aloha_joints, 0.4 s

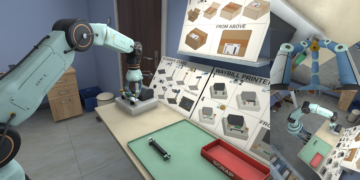R joints -13 37 65 -3 69 -168, 579 136 120, -1 -1 -100, -100 -3 1, 20, tips 0 -18 146, 15 9 146, -15 9 146. Torso joints 191. Base. Camera 32 -499 488, 60 70 -37, 75 -67 -5
[-0.233, 0.637, 1.134, -0.053, 1.200, -2.924, 0.14, 0.000, -0.018, 0.146, 0.015, 0.009, 0.146, -0.015, 0.009, 0.146, 0.191, 0.000, 0.000, 0.000]

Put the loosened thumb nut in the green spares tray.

[-0.193, 0.620, 1.127, -0.047, 1.216, -2.678, 0.03, 0.000, -0.010, 0.142, 0.006, 0.002, 0.141, -0.006, 0.003, 0.141, 0.191, 0.000, 0.000, 0.000]
